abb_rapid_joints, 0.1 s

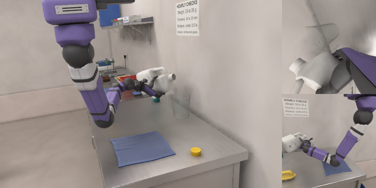R joints -62 19 97 57 -38 140, 481 416 207, 86 44 25, 33 -13 -93, 93, tips 15 -7 122, 20 112 115, 3 112 119, -13 113 115, -29 105 96. Torso joints 359. Base. Camera -23 -895 579, 26 92 -29, 95 -30 -8
MoveAbsJ [-62.1,19.2,97.2,56.8,-38.3,140.4], vmax, fine, tool0;
g_MoveTo 93.1;
Set_thumb [14.9,-7.2,122.4];
Set_index [20.0,111.7,114.8];
Set_middle [3.5,112.3,118.9];
Set_ring [-13.3,113.0,115.2];
Set_little [-28.9,104.6,96.5];
Set_torso [359.3];
Set_base [0.0,0.0,0.0];

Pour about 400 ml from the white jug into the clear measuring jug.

MoveAbsJ [-61.9,18.9,97.6,55.8,-38.3,142.3], vmax, fine, tool0;
g_MoveTo 89.6;
Set_thumb [20.5,34.6,119.4];
Set_index [19.4,90.9,120.7];
Set_middle [3.8,102.0,120.7];
Set_ring [-13.2,102.1,119.2];
Set_little [-28.6,93.3,102.3];
